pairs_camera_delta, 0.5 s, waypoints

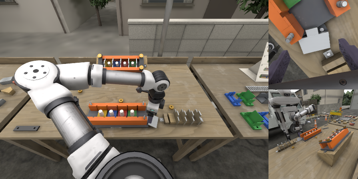R 94 126 561, 0 71 71, 33 -67 67, 90. Base. Head 0 45. Camera 571, 0 -71 -71

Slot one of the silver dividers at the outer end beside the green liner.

position x=+19 y=+40 z=+30 rotation rx=+0.0 ry=+0.4 rz=-0.2 | base forward=+0 left=+0 turn_left=+0.0
